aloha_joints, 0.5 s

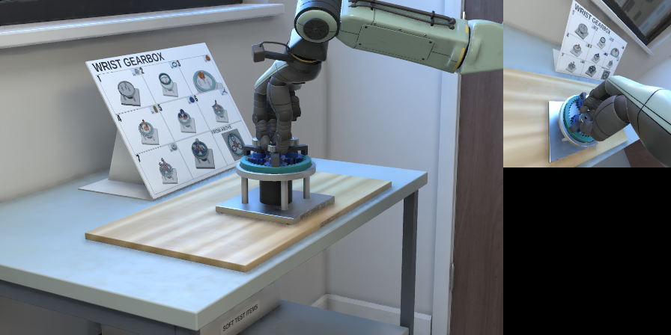R joints -38 -8 112 -35 -87 64, 456 151 143, 2 -1 -100, 87 -49 2, 15, tips 15 39 148, 31 72 149, 7 73 150, -13 50 69. Torso joints 820. Camera -421 1288 451, 62 -75 -24, -78 -63 -2
[-0.658, -0.140, 1.950, -0.609, -1.519, 1.116, 0.13, 0.015, 0.039, 0.148, 0.031, 0.072, 0.149, 0.007, 0.073, 0.150, -0.013, 0.050, 0.069, 0.820]

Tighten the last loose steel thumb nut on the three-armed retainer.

[-0.699, -0.038, 1.849, -0.677, -1.744, 1.401, 0.00, 0.028, 0.062, 0.140, 0.029, 0.061, 0.145, 0.007, 0.061, 0.145, -0.013, 0.051, 0.068, 0.820]
